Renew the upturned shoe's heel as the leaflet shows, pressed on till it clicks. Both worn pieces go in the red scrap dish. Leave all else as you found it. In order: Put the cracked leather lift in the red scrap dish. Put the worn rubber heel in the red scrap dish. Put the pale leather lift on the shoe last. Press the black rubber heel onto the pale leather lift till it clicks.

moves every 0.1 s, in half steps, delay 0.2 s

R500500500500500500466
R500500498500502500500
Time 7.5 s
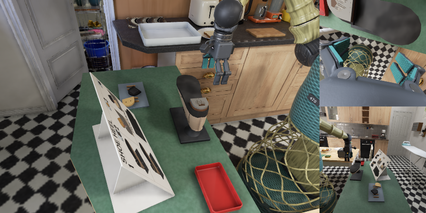C540 R554597418501600500482500598112e613489511

R498498498500504500500
R497498492500512500500
R493496485500524500500
R490496477500540500500
R484494469500552500500e508478444
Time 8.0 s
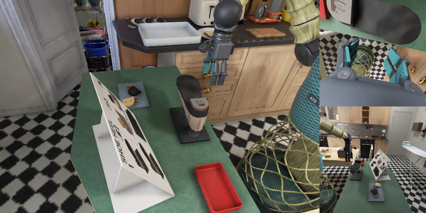C540 R553597416501600500496500600078e613487507

R483494465500558500500e509478436
R481494464500560502500e513476433
R481492464500560502500e515478431
R483492465500562500500e515480429
R481492464500562500500e515482429
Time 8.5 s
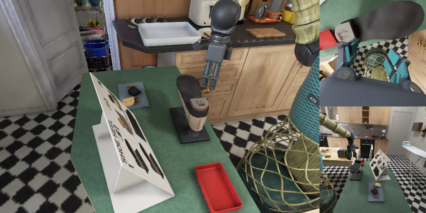C540 R548595408501600500546500589078e616481490

R480494466500560502500e515484429
R483494465500560502500e515486429
R483494463500562502500e515490429
R482498467500558500500e515494433
R482504471498552500500e513498437
